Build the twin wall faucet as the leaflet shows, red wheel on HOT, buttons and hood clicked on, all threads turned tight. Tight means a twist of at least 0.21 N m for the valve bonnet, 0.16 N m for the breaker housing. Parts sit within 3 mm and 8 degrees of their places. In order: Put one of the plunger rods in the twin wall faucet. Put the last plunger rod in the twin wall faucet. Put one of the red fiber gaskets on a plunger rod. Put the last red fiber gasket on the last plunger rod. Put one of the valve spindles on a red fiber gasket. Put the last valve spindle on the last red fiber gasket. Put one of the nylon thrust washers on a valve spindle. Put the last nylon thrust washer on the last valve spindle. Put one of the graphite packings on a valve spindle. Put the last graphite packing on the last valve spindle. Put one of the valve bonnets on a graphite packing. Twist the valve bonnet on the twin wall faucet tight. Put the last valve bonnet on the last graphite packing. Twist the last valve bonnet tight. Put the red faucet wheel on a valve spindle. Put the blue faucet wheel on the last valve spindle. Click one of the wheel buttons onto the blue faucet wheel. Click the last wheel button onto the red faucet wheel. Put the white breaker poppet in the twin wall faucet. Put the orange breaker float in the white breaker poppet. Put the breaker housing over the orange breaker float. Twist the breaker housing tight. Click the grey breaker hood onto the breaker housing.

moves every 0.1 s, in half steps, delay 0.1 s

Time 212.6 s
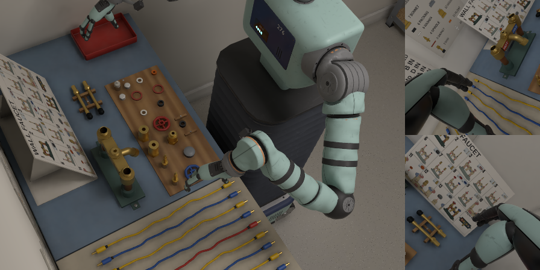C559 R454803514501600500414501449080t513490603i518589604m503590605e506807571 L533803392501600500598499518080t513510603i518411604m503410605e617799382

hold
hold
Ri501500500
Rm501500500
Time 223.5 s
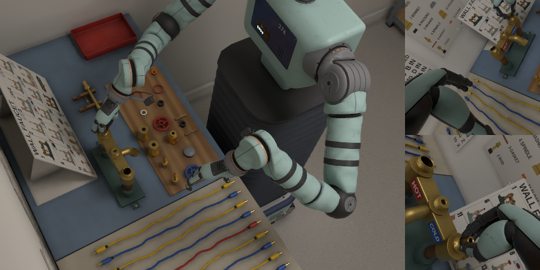C559 R461825443486599506437496422006t513529604i520546605m505550605e502805526 L534803393500600500598500518080t513510603i518411604m503410605e617799382

Rt500503499i499499500m501498499
Rt500499500i499501500m501501500
Rt500499500i500502500m500501500
Rt500499500i500503500m500502500
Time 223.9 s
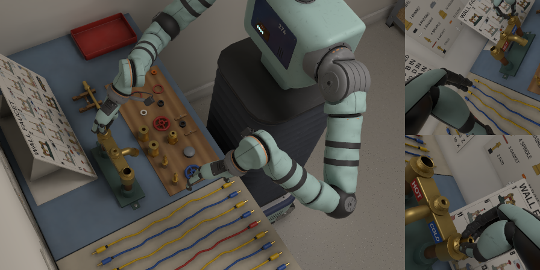C559 R462825443486599505437496422008t513528604i520546605m505551605e502805526 L534803393500600500598500518080t513510603i518411604m503410605e617799382

Rt500498500i500503500m500502500
Rt500495500i500508500m500505500
Rt500495500i500510500
Ri500507500
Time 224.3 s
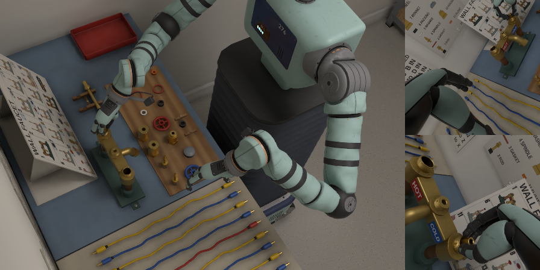C559 R462826442486599506437496422014t512526604i519550605m505554605e502805526 L534803393500600500598500518080t513510603i518411604m503410605e617799382

hold
Rt500498500m500501500
R502488502
R499476506
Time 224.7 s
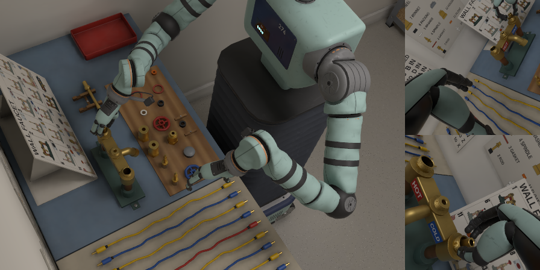C559 R462825442486599506437496422022t512522604i519557605m505557605e502805526 L534803393500600500598500518080t513510603i518411604m503410605e617799382

R493462521495502495500
R485458542489506490500
R477476565484508485500
R471502580478510482500
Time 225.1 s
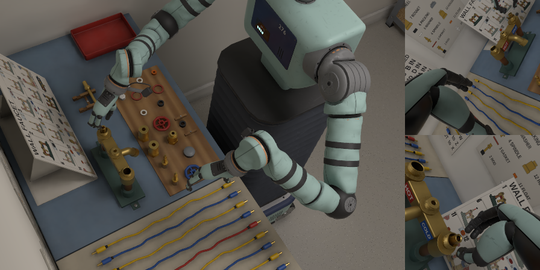C559 R460819447490599502435495424024t512521604i519557605m505557605e501805528 L534803393500600500598500518080t513510603i518411604m503410605e617799382

R468522586477510480500
R468536588477512478500
R468544588475512478500
R468548588475512478500
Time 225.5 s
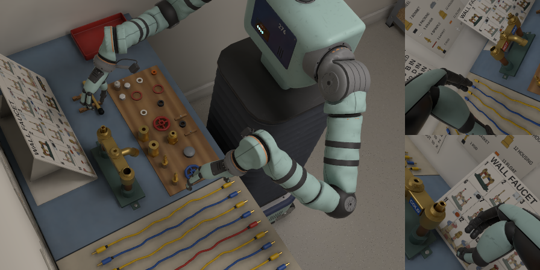C559 R453823464505599485428493431024t512521604i519557605m505557605e503810545 L534803393500600500598500518080t513510603i518411604m503410605e617799382

R470548588477512478500
R469546590477510478500
R467548590477512478500
R468548588477512478500
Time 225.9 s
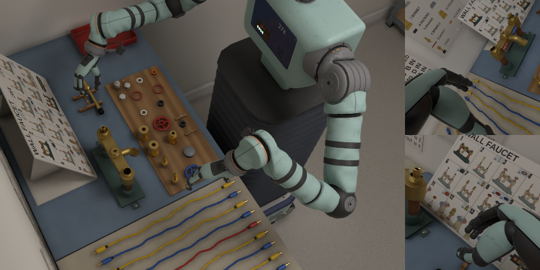C559 R446834483520592466422494438024t512521604i519557605m505557605e509813560 L534803393500600500598500518080t513510603i518411604m503410605e617799382

R470548584475512478500
R474548577477512480500
R477548565480510483500
R484544550484508485500
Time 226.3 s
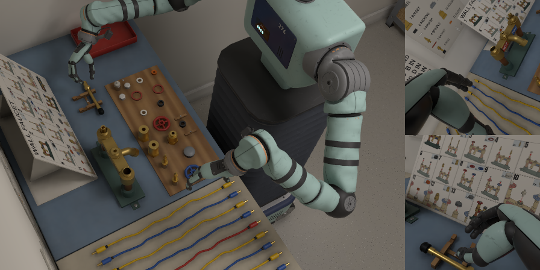C559 R439845501530580448416497446024t512521604i519557605m505557605e512814567 L534803393500600500598500518080t513510603i518411604m503410605e617799382

R491534531489506490500
R496522515495504495500
R499510506
hold
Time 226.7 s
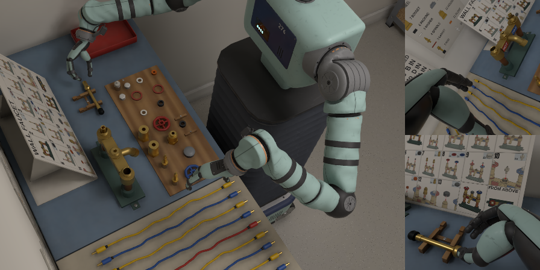C559 R436853508534572439413500450024t512521604i519557605m505557605e511814566 L534803393500600500598500518080t513510603i518411604m503410605e617799382

hold
hold
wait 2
R502496498
hold
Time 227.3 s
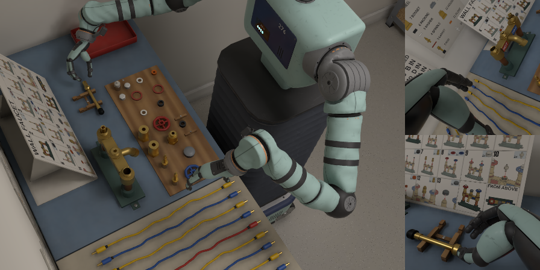C559 R436853508534572440413500451024t512521604i519557605m505557605e511814565 L534803393500600500598500518080t513510603i518411604m503410605e617799382

hold
hold
R502508502
R502518502
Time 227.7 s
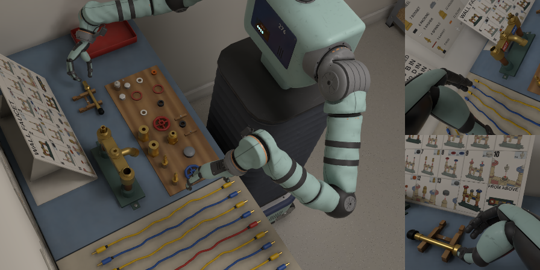C559 R437853508534572440413500451024t512521604i519557605m505557605e511814565 L534803393500600500598500518080t513510603i518411604m503410605e617799382

R502526502
R502530502
R502524500
R502514500500500500500
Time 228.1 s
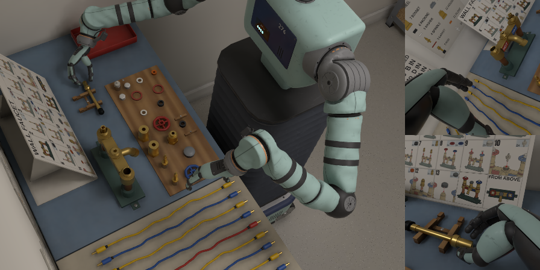C559 R437860509534572439413500450024t512521604i519557605m505557605e511814563 L534803393500600500598500518080t513510603i518411604m503410605e617799382

R502506500
hold
hold
Rt500502500m500498500
Rt500504500i501497500m500495500
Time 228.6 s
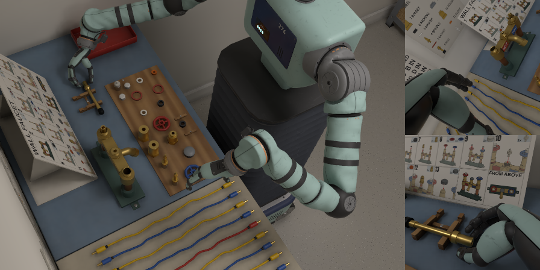C559 R437862508534572439413500450024t512521604i519557605m505557605e510814562 L534803393500600500598500518080t513510603i518411604m503410605e617799382

Rt500504500
Rt500504500m500495500
Rt500503500i500497500m500495500
Rt500503500i500497500m500495500
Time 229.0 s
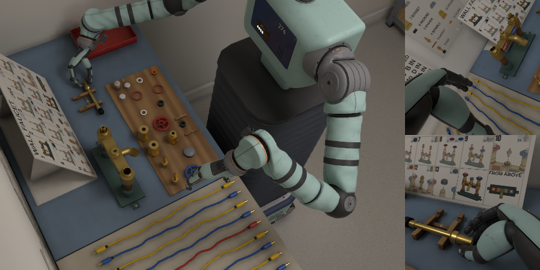C559 R437862508534572439413500451015t512525604i520554605m505552605e510814562 L534803393500600500598500518080t513510603i518411604m503410605e617799382

Rt500503500i500497500m500495500
Rt500499501i500497501m500501500
Rt500499500i500497500m500501499
Ri500496500
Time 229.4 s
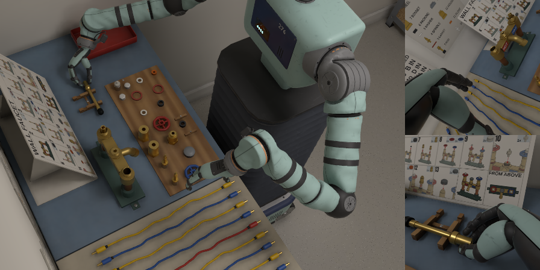C559 R436862508534572439413500451012t512526605i520551605m505550606e510814562 L534803393500600500598500518080t513510603i518411604m503410605e617799382

Rt500502500m500499500
Rt501507498i499498499m500497499
Rt501509498i499497499m500495499
Rm500496499
Ri499496499
R502490500502500500500t501509497i499495498m500495497
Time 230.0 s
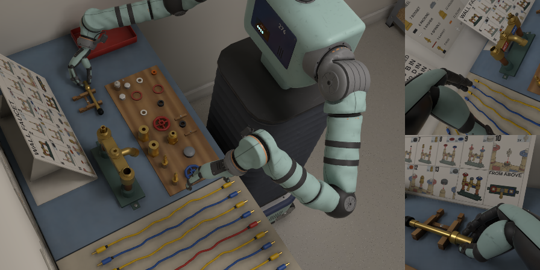C559 R437862508534572439413500451009t513528604i520550605m506550606e510814562 L534803393500600500598500518080t513510603i518411604m503410605e617799382

R502484498506500503500
R502476498509500506500
R505466497511498506500e508504511
R507456493515498508500t500510497
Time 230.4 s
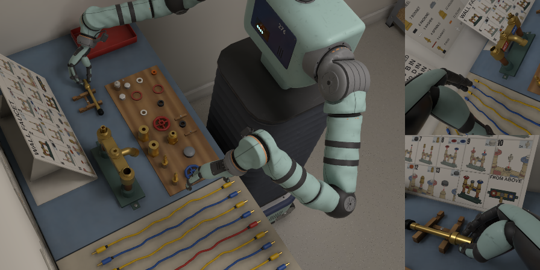C559 R437858508533576443413500451008t513528604i520549605m506549605e511814564 L534803393500600500598500518080t513510603i518411604m503410605e617799382

R508448487518500511500t501512496i499495498m499495498
R514438478522500514500t501513496m499494498
R519434471524500514500
R522434463528500515500
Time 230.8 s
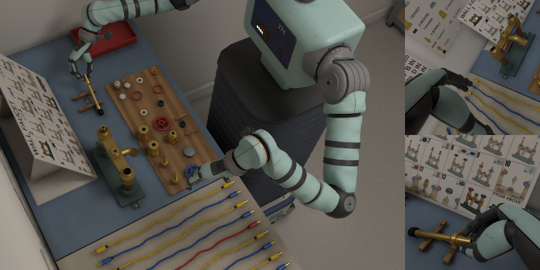C559 R439847505525587456413500450007t513529604i520548605m505549605e513814568 L534803393500600500598500518080t513510603i518411604m503410605e617799382

R528436454530500517500
R533444446530498517500e484494475
R534452441530498515500
R534454439528500515500
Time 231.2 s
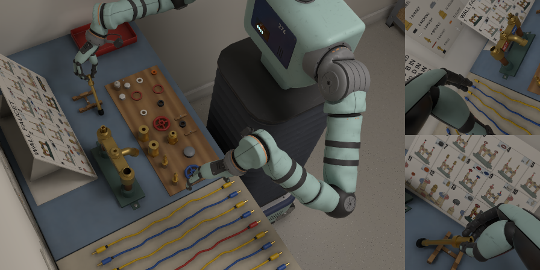C559 R444835495513597478413500450006t513529604i520548604m505549605e510813567 L534803393500600500598500518080t513510603i518411604m503410605e617799382

R536454441526500514500
R533446443522498514500
R531438448518496513500
R528428452511490508500t499511496i499497499m500493496
